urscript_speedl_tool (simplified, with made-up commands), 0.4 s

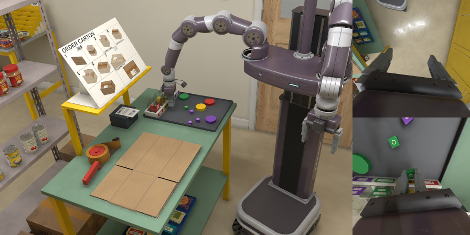R -105 1020 1673, 1 100 0, -20 0 -98, 20. L 440 776 939, 0 100 0, 72 0 -70, 94. Base. Camera 1080, -4 56 83, 100 8 0

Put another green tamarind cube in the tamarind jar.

right: speedl(in_tool([-0.083, -0.134, -0.166, -0.01, -0.01, 0.32]), a=5)
right: rq_move(255)
left: speedl(in_tool([0.000, 0.000, 0.000, 0.00, 0.00, 0.00]), a=5)
left: rq_move(0)
set_base([0.000, 0.000, 0.000])
